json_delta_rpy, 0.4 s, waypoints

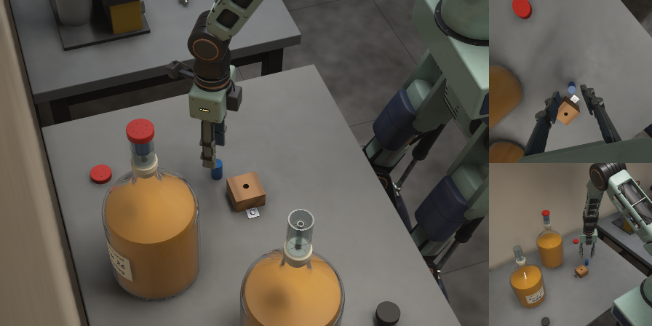R 512 -23 88, 0 2 -100, -51 -86 -1, 49. Base. Camera 735 969 1286, -17 -61 -77, -97 26 1

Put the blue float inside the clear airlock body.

{"arm": {"position": {"x": -4.6, "y": 0.4, "z": -35.9}, "rotation": {"roll": -0.1, "pitch": -0.1, "yaw": 0.0}}, "base": {"forward": 0.1, "left": 0.1, "turn_left": 0.0}}
